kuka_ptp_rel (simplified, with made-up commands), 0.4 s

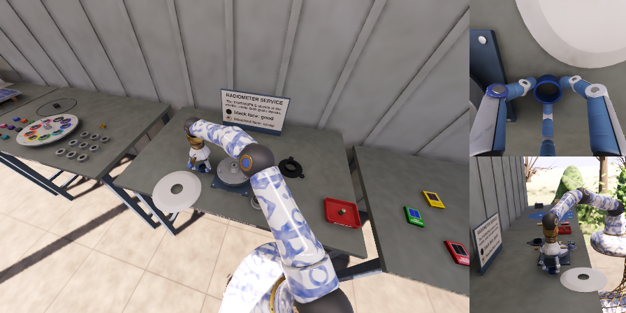R joints -35 63 35 52 -32 74 3, 464 472 20, 0 -1 -100, 49 87 -1, 44, tips 0 -30 147, 26 15 147, -26 15 147. Torso joints 499. Base. Head 17 48. Camera 16 174 672, 64 19 -74, 29 -96 0

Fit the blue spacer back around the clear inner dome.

PTP_REL {A1 -0.04, A2 -0.87, A3 0.15, A4 -0.66, A5 0.39, A6 1.38, A7 -0.34}
GRIP(27.1)
SET_thumb({thumb_x 0.0, thumb_y 5.9, thumb_z -3.0})
SET_index({index_x -8.2, index_y -4.4, index_z -4.0})
SET_middle({middle_x 7.8, middle_y -4.7, middle_z -3.9})
